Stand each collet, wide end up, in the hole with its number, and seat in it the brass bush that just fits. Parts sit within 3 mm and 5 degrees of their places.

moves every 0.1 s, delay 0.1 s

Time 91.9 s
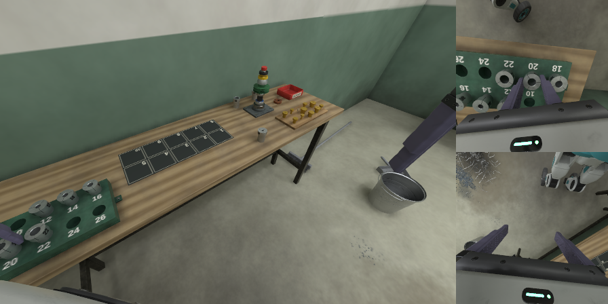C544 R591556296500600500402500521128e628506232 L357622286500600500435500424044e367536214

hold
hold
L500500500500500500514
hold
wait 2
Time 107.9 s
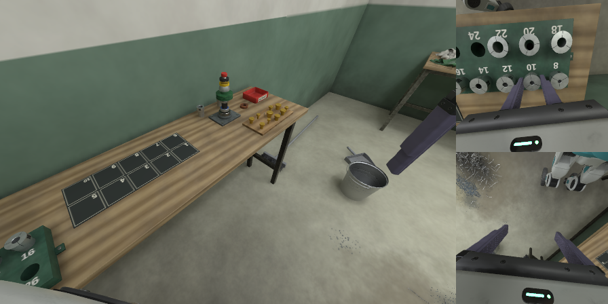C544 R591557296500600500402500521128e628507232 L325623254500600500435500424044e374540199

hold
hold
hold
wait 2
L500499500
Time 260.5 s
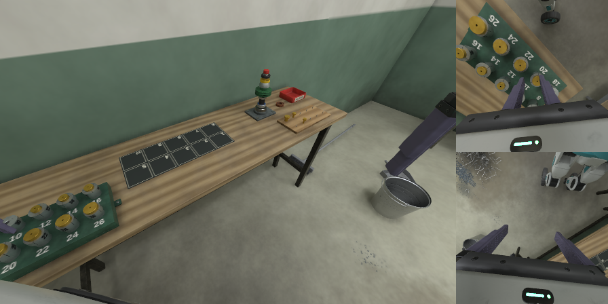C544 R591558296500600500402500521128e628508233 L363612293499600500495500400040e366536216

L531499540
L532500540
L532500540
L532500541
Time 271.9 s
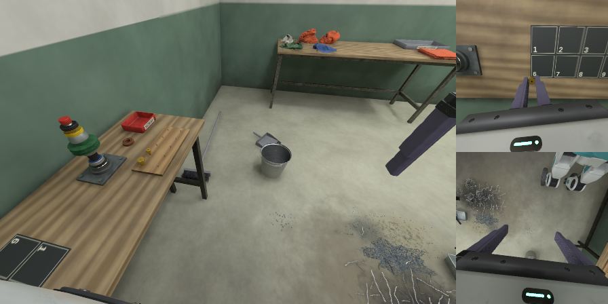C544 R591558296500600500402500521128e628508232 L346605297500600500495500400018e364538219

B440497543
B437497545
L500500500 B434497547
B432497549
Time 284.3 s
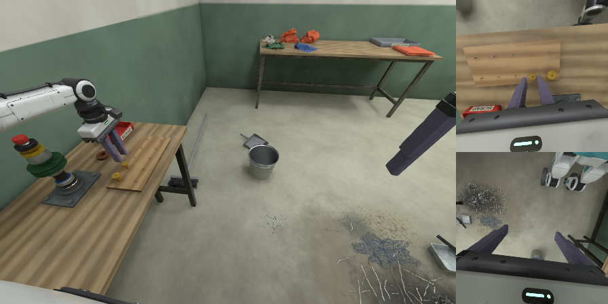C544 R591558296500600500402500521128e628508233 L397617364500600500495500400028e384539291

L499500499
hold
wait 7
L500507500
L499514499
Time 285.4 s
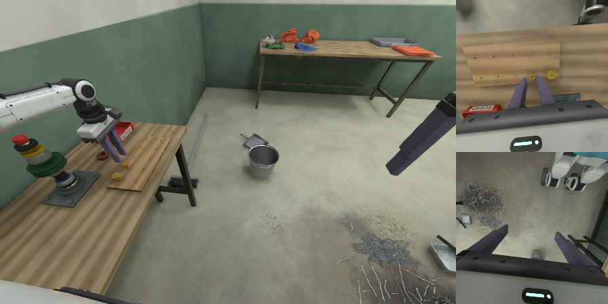C544 R591558296500600500402500521128e628508233 L397617364500600500495500400028e384540291

L499516499
L500515500
L500514500
L500511500
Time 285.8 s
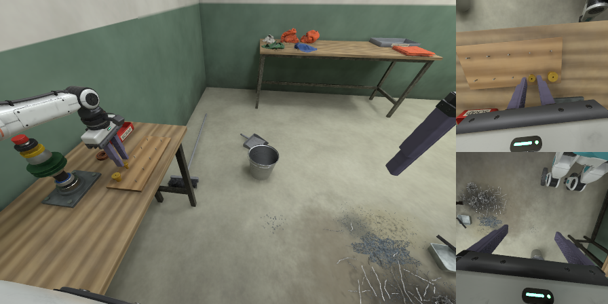C544 R591558296500600500402500521128e628508233 L397624364500600500495500400028e385542291

L500506500
hold
L500500500
L500500500500499500472
hold
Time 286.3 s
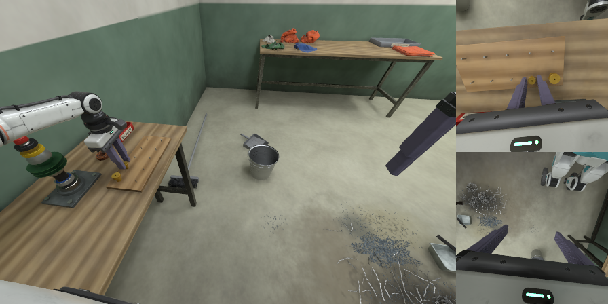C544 R591558296500600500402500521128e628508233 L397627364500600500495500400028e385543291

hold
hold
hold
hold
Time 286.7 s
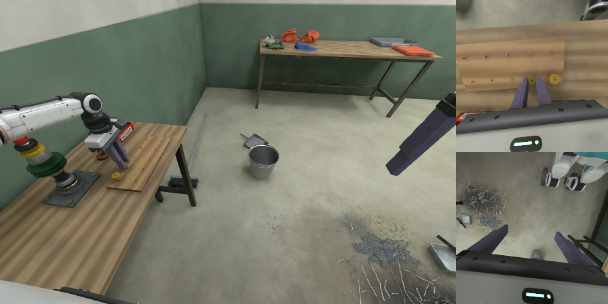C544 R591558296500600500402500521128e628508233 L397627364500600500495500400020e385543291

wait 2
L500489500e499491500
L500477499e497488499
L499464496
L498457490
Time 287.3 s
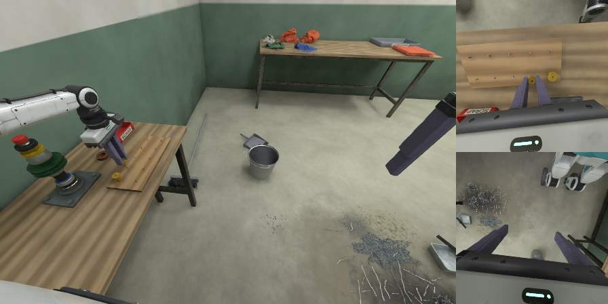C544 R591558296500600500402500521128e628508233 L397617363500600501495501400020e383538290

L496462475
L494475461
L491487452
L488496449
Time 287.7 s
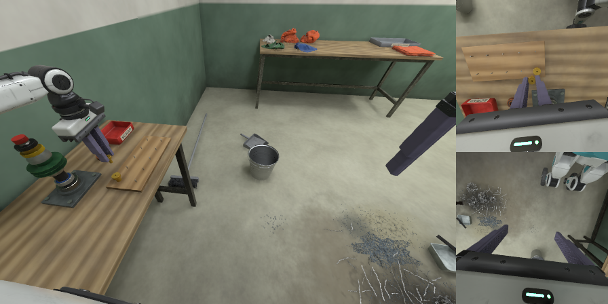C544 R591558296500600500402500521128e628508233 L394605348500600501495501400020e373536275

L482500450
L475501452
L468501456
L463501460
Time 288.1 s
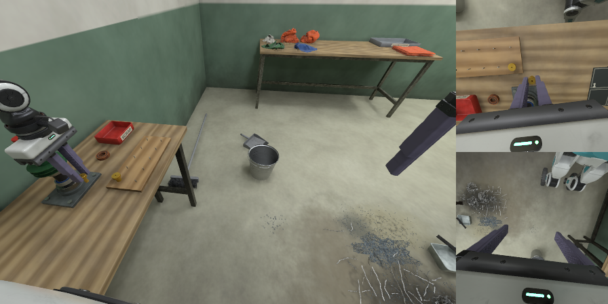C544 R591558296500600500402500521128e629508233 L381605325500600501495501400020e365536254

Re500500500 L460500465e494505461
L457500469
L456500472
L458500476
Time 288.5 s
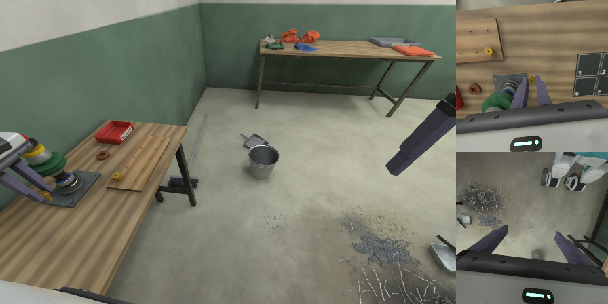C544 R591558296500600500402500521128e629508233 L365605312501600500495500400020e363538237

L467500483
L478500490
L489500496
hold
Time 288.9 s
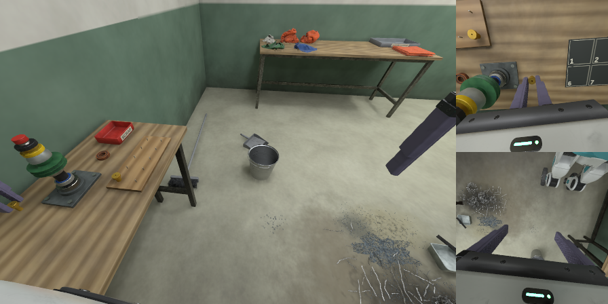C544 R591558296500600500402500521128e629508233 L354605307500600500495500400020e363538233

L500500500
hold
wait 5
B498500501
B492500506
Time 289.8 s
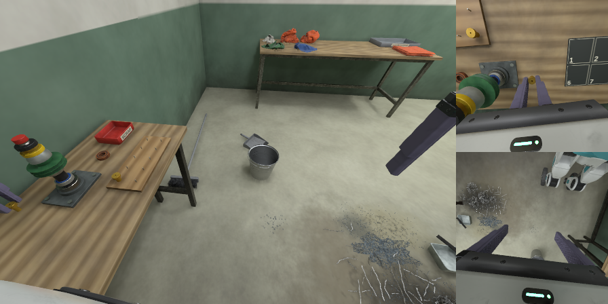C544 R591558296500600500402500521128e628508233 L354605307500600500495500400020e363538232

B484500512
L500500499 B476500517
B469499523
L500500499 B462499529
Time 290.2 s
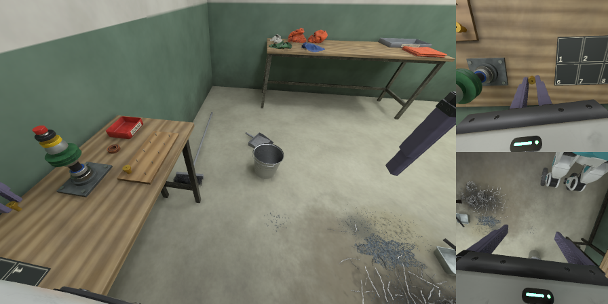C544 R591558296500600500402500521128e628508233 L354605307500600500496500400020e363538233

R500500500 L499499498 B455499533
B449498537
R499499499 B444498541
B440497545
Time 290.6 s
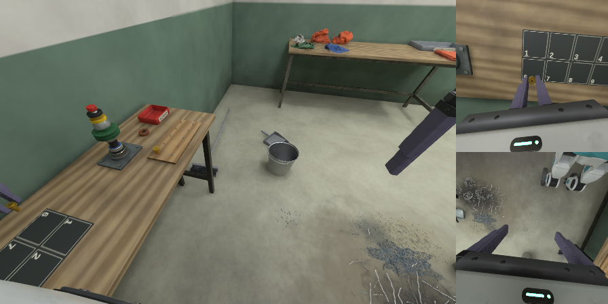C544 R591558296500600500402500521128e628508233 L354605307500600500496500400020e363538232

B436497548
B434497549
B432497550
B431497551
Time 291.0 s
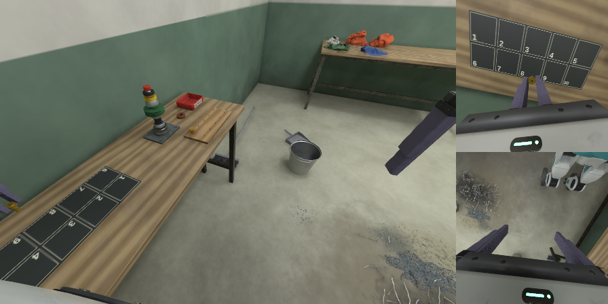C544 R591558296500600500402500521128e630508234 L354605307500600500495500400020e365538239

B431497551
R500500500 L500500499 B433497550
B435497548
B438497546
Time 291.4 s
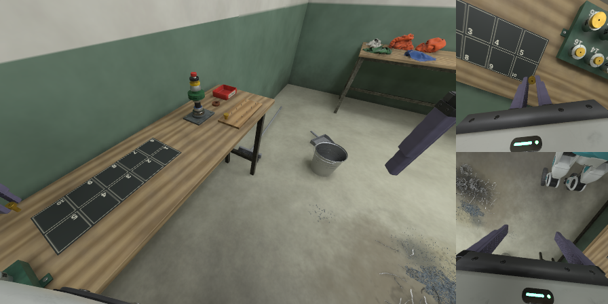C544 R591558296500600500402500521128e628508233 L354605307500600500496500400020e363538232

B442497543
B447498540
B453498536
L501500502499500500500 B459499531
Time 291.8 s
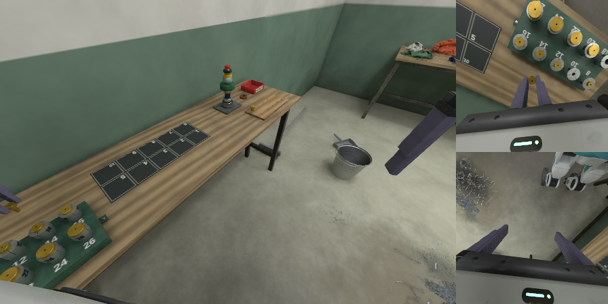C544 R591558296500600500402500521128e629508234 L354605307500600500495500400020e364538236

B465499525
B472500520
R501501500 B480500515
R501501500 L500500501 B489500509
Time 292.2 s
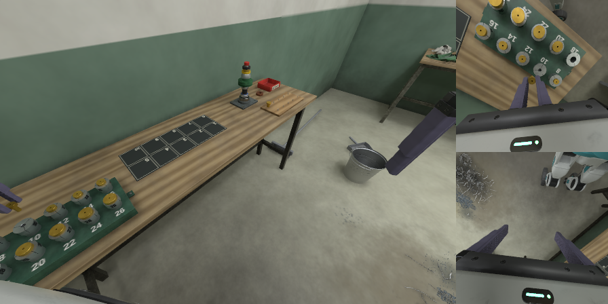C544 R591558296500600500402500521128e629508234 L354605307500600500495500400020e363538233

hold
hold
hold
hold
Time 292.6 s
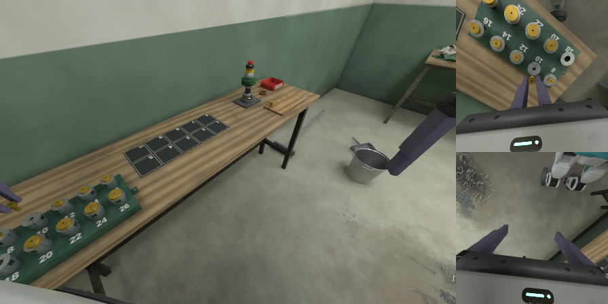C544 R591558296500600500402500521128e628508233 L354605307500600500495500400020e363538233

hold
hold
hold
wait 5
L505504496
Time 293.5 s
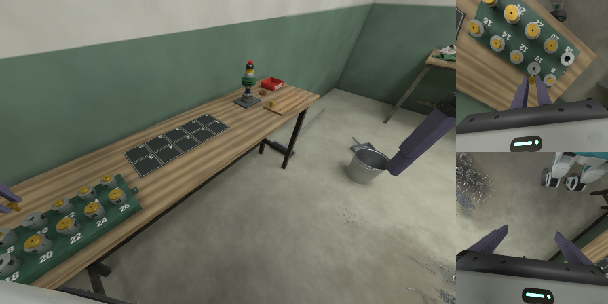C544 R591558296500600500402500521128e628508233 L354605307500600500495500400020e363538233

L510508493
L510509494
L507509496
L504509498
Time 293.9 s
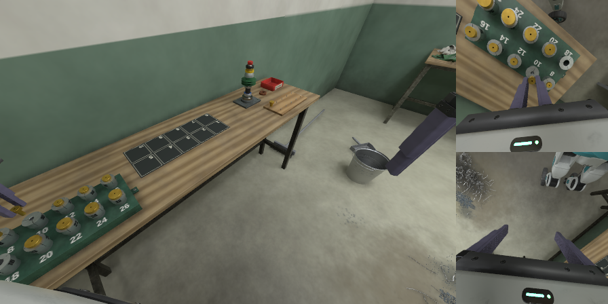C544 R591558296500600500402500521128e628508233 L358608305500600500495500400020e363538230

L501509499
L500508500
L500508501
L500511500
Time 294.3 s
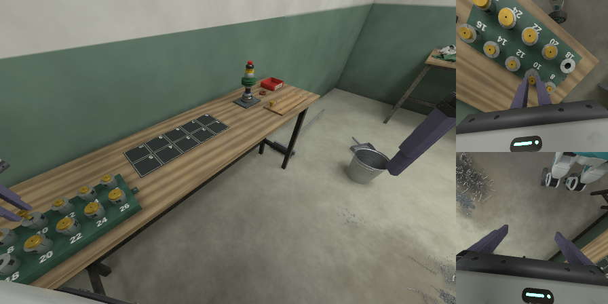C544 R591558296500600500402500521128e629508233 L358612305500600500495500400020e363538230

L500513500
L500511500
L500509500
hold
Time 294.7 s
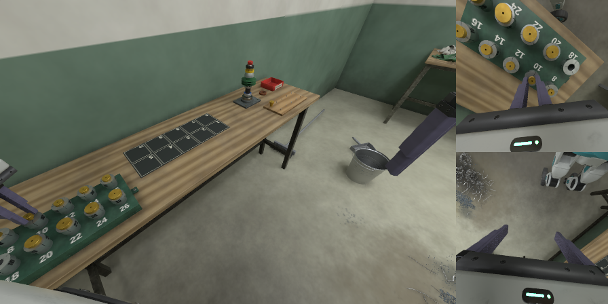C544 R591558296500600500402500521128e629508233 L358618305500600500496500400020e363537231

hold
hold
L500500500500500500510
hold
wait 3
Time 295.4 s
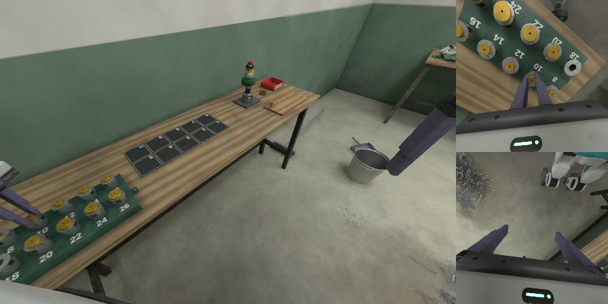C544 R591558296500600500402500521128e629508233 L358618305500600500496500400023e363537231

hold
L500495500
L500488500
L500484500500500500507
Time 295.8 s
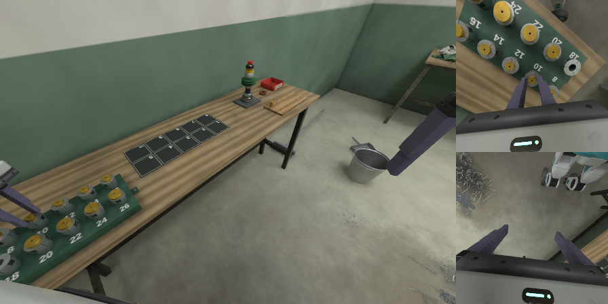C544 R591558296500600500402500521128e629508233 L358616305500600500495500400030e363537231

L500483499
L500488500
L499495500
hold
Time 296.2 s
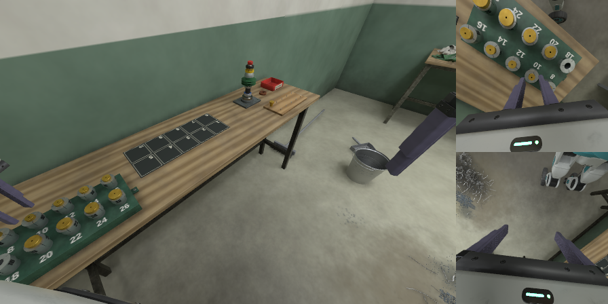C544 R591558296500600500402500521128e628508233 L358611305500600500496500400037e363537230

L500500500
hold
B502500498
B508500493
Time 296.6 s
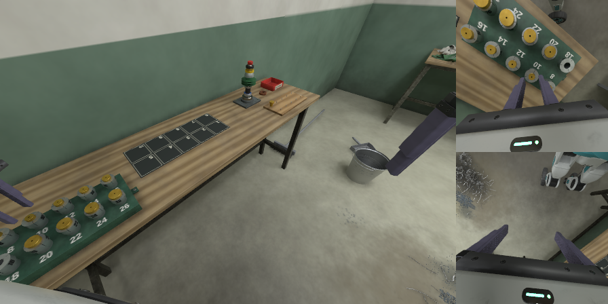C544 R591558296500600500402500521128e628509233 L358611305500600500496500400037e363537230

B517500486
B526499479
R501501501 L501501502 B535499472
L501500502 B542499465
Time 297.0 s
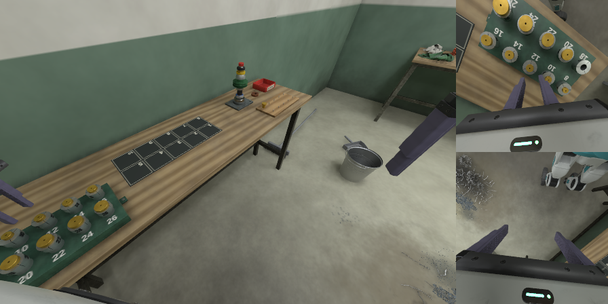C544 R591558296500600500402500521128e629509233 L358611305500600500495500400037e364537231

B548499460
B554498455
B559497451
B563497447
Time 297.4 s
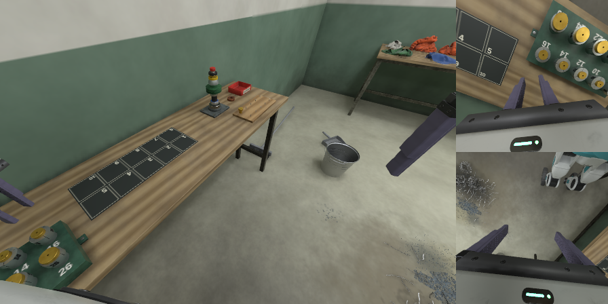C544 R591558296500600500402500521128e628509232 L358611305500600500495500400037e363537224

B566496445
R501500500 B567496444
B567496444
L501500500 B567497444
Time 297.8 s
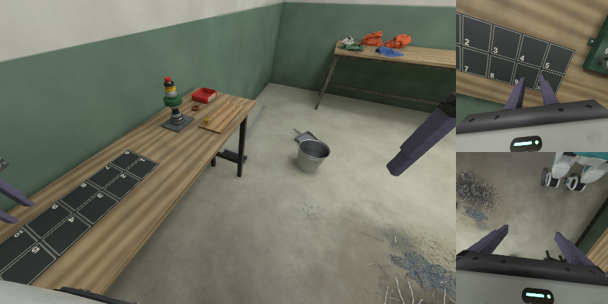C544 R591558295500600500402500521128e628509232 L358611305500600499496499400037e362537224

B565497445
B562497447
B558497451
R500500499 L500499499 B553498456
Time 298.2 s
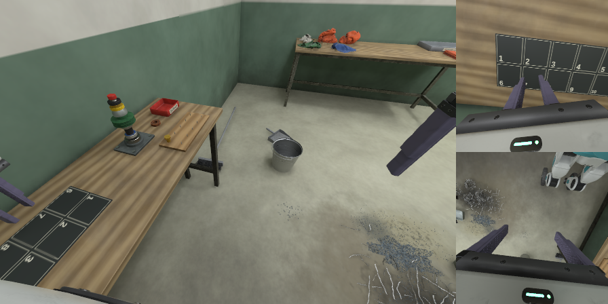C544 R591558295500600500402500521128e628509232 L359611305500600499496499400037e362537225

B547498461
B541499466
B533499472
Le500504497 B525499479
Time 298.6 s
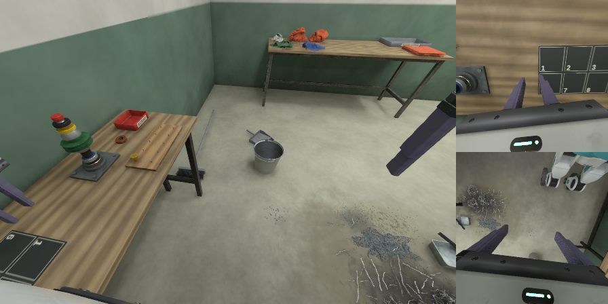C544 R591558295500600500402500521128e628509232 L358611305500600499496499400037e363537228

R499499499 L499499498501500500500 B516500486
L499499498 B508500494
hold
hold
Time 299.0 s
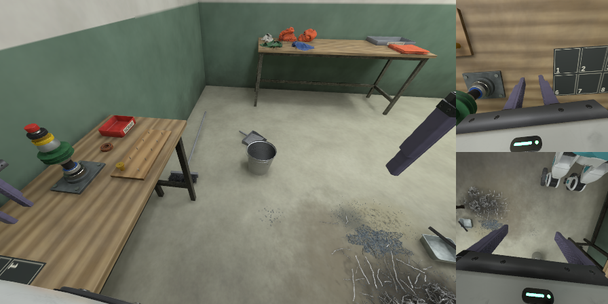C544 R591558296500600500402500521128e629508233 L358611304500600500496500400037e364538230

R500500500 L500500500
hold
hold
hold
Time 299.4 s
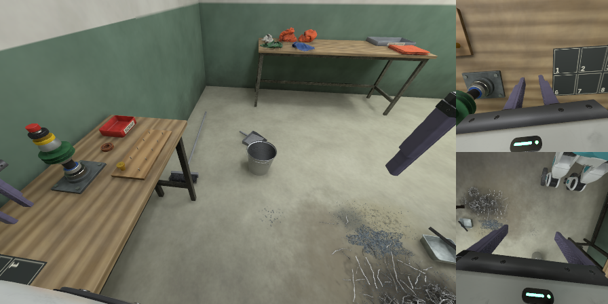C544 R591558296500600500402500521128e628508233 L358611305500600500496500400037e363538230

L507500507
L514500515
L523500524
L529500531
